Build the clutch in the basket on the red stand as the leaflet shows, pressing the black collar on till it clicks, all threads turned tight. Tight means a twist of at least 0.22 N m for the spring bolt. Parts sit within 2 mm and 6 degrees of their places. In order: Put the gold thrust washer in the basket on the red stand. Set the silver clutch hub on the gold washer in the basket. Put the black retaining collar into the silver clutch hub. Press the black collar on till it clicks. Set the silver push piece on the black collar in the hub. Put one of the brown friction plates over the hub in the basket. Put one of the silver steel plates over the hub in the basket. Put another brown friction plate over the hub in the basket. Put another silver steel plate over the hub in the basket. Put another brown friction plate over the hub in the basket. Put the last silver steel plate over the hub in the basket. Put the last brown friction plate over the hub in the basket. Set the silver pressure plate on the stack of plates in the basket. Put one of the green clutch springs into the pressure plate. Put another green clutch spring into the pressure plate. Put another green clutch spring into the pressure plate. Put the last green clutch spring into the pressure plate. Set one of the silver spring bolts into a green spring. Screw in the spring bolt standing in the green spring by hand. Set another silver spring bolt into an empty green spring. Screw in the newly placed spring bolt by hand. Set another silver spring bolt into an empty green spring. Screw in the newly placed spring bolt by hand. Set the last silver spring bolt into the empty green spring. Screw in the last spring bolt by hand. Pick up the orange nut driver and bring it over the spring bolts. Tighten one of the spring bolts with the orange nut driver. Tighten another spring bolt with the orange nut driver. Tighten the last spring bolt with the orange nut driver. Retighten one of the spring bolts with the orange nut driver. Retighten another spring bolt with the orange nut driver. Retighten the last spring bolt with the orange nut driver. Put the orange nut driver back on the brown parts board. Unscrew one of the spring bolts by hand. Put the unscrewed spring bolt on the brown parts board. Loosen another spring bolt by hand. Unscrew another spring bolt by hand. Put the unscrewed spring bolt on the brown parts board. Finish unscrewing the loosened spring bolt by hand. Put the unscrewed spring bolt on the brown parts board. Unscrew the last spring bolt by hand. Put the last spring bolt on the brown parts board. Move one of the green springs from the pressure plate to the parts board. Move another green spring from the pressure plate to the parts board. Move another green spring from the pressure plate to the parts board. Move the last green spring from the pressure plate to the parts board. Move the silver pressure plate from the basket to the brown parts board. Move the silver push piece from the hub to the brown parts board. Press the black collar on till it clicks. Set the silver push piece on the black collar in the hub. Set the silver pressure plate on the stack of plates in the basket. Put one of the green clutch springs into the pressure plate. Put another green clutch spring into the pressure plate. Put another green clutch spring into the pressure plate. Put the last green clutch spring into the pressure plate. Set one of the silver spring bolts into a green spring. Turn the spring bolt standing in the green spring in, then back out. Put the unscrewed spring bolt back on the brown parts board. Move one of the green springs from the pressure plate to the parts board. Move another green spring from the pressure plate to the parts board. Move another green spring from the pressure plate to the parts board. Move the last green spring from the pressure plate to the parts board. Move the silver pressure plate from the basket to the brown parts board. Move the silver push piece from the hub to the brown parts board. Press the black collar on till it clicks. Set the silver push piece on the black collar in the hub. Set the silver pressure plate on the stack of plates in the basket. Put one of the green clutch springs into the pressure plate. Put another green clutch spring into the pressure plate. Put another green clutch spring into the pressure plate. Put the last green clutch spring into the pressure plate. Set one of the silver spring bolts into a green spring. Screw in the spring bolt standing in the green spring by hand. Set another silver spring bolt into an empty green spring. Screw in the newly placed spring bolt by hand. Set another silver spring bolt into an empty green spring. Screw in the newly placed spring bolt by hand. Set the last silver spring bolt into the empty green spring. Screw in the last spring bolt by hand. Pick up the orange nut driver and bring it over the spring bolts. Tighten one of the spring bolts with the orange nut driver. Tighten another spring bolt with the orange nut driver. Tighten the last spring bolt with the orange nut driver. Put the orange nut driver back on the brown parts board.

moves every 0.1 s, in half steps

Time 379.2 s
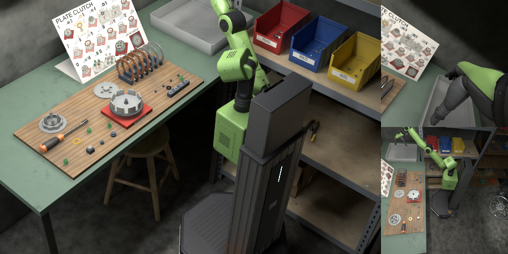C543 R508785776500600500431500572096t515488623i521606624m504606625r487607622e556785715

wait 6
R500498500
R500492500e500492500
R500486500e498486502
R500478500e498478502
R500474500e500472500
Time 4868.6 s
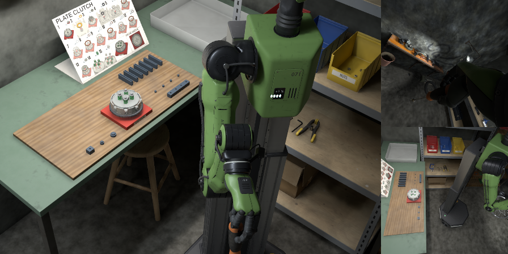C543 R537752436478592467535476410022t515527625i524564625m506566626r490543556e531779499

B500500464
B500500458
R499496510 B500500452
R498498502500500500500 B500500448
B500500443
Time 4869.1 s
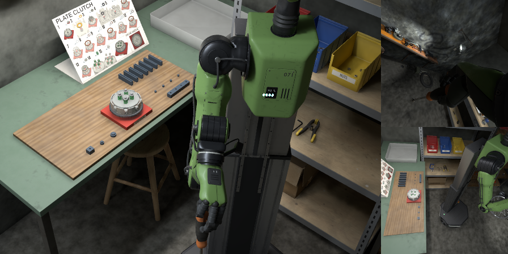C543 R516751444473592471520476405022t515527625i524564625m506566626r490543556e522779505

B500500438
R500500502 B500500432
B500500428
B500500424
B500500422
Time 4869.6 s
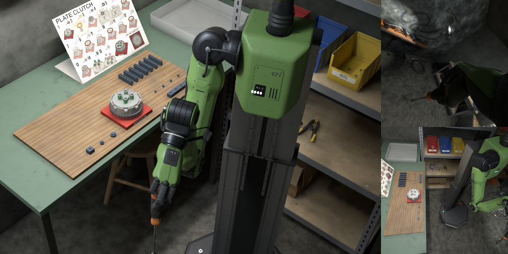C543 R488752462467592479495476403022t515527625i524564625m506566626r490543556e509779519

B500500419
B500500416
B500500414
B500500412
R500498502 B500500410
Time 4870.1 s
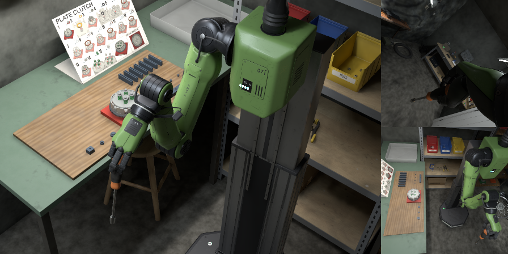C543 R462752491462592490466476409022t515527625i524564625m506566626r490543556e499779539

B500500409
B500500409
B500500410
B500500410
B500500411
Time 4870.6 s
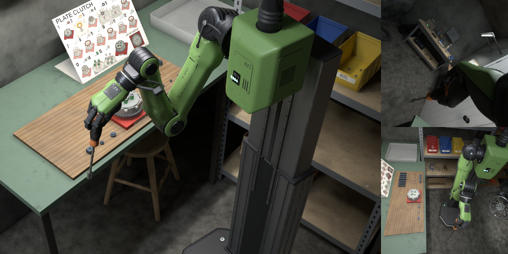C543 R445752529461592503439476424022t515527625i524564625m506566626r490543556e495779563

B500500412
B500500415
B500500417
B500500420
B500500424
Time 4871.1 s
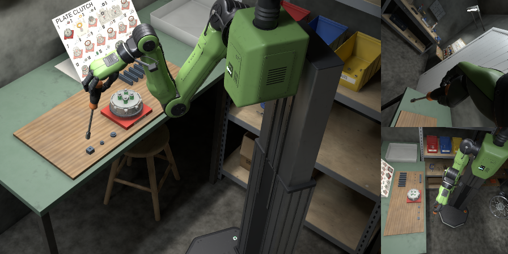C543 R441752568463592514420476446022t515527625i524564625m506566626r490543556e499779586

B500500427
B500500431
B500500436
B500500441
B500500446
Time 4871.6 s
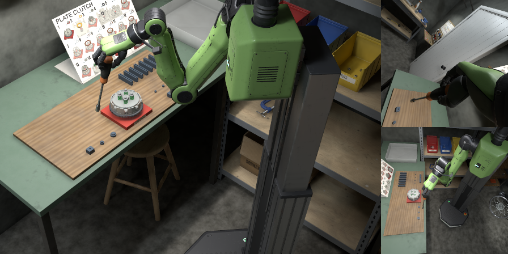C543 R445752598468592522409476466022t515527625i524564625m506566626r490543556e507779602

B500500451
B500500457
B500500463
R500500498 B500500469
B500500475
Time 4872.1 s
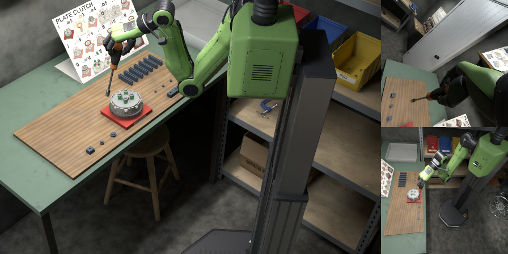C543 R452752615471592527405476479022t515527624i524564625m506566626r490543556e513779611

B500500482
B500500488
R498498498 B500500494
hold
hold
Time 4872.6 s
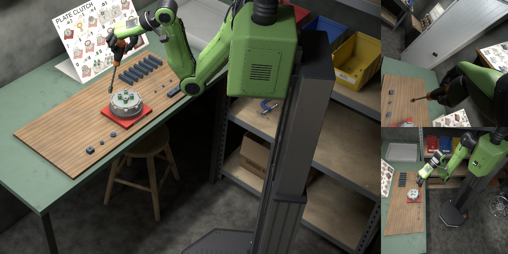C543 R453751618472592527405476481022t515527625i524564625m506566626r490543556e515779613

hold
hold
hold
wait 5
R498504508500504498500
R497512520500508496500
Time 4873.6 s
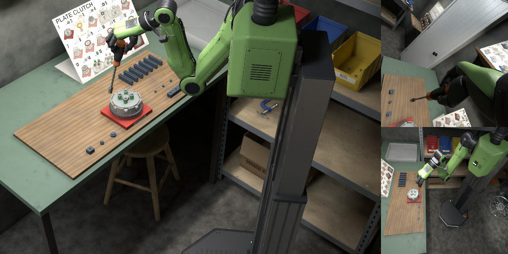C543 R453752619473592528404477483022t515527625i524564625m506566626r490543556e515779614

R492524539500516494500
R489534557497522490500
R488542571497528488500
R488548577497532486500
R489550581497532488500
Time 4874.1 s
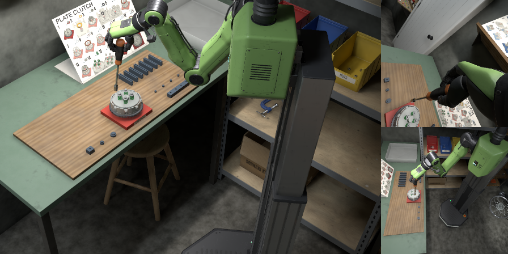C543 R450763635489595530401487506022t515527624i524564625m506566626r490543556e520779627

R489550583499532488500
R491550583499532488500
R491550583497532488500
R492546579497530488500
R496540570497528490500
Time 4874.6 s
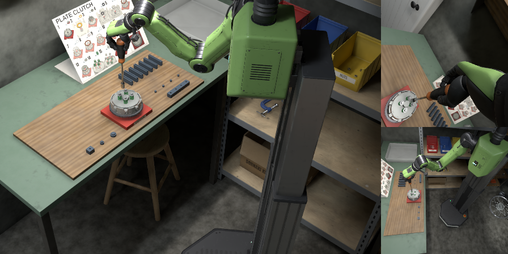C543 R449775656508596528406498533022t515527625i524564625m506566626r490543556e524775641

R499528550500520494500t501517495m500489495
R500518532500512496500
R501508514
hold
hold
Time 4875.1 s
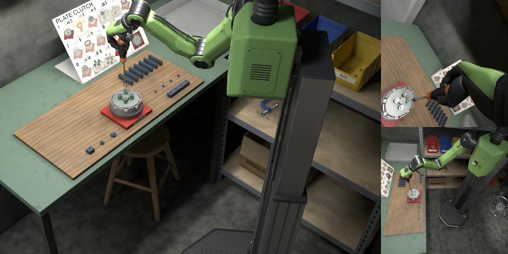C543 R449779662513596527409501540022t516527625i524564625m506565625r490543556e525774645

hold
hold
R502502500498504502500
R504506500496508502500
R504508500496508502500
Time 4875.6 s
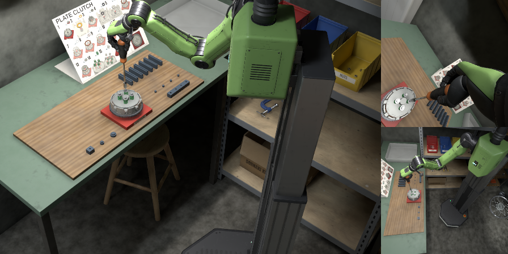C543 R449780662513596525410501543022t516527625i524564625m506565625r490543556e525774645

R504508500496508502500
hold
hold
hold
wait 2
R502502498
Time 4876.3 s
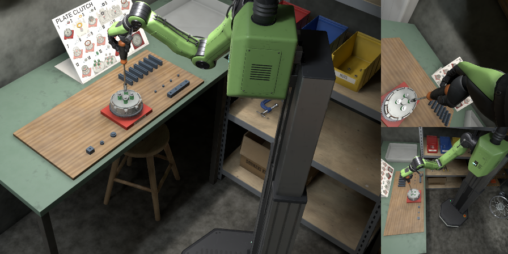C543 R449781662512597523411500546022t516527625i524564625m506565625r490543556e526774645

R502504496
R502506496500498500500
R502506498
R502506500
hold
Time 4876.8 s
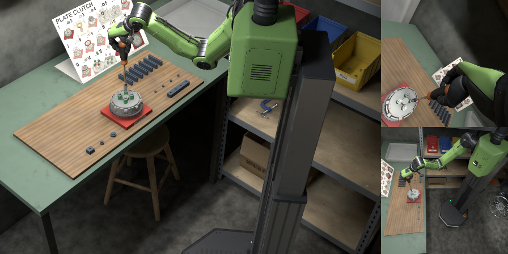C543 R450782661512597523411500545022t515527624i524564625m506565625r490543556e527775645

hold
hold
R500506500
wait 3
R500506502498504500500
R500506502496506500500
R500506502496508500500
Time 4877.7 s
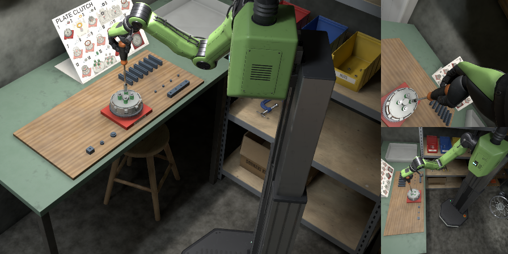C543 R450782661512597522412500547022t515527624i524564625m506565625r490543556e527774645

R502504500494510502500
R502504502494510502500t502518495i499495499
R500506502494510502500
R500504502496510502500
R500498500496510504500
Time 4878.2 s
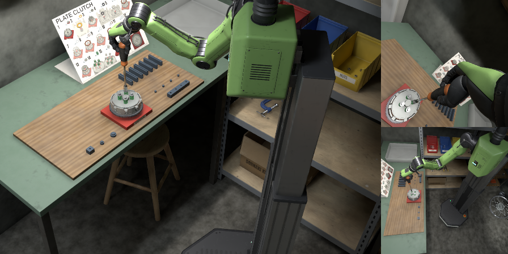C543 R450783662511598516416501555023t516527625i523564626m506565625r490543556e527774645

R500496500496508504500
R500498500496508502500
hold
hold
hold
hold
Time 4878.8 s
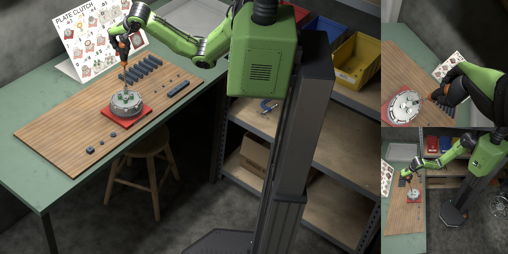C543 R450782662511598514419501558023t516527625i523564626m506565625r490543556e526774646

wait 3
R500502498
R500504498
R500506498
R500504500t500518495i499494498m500490497
hold
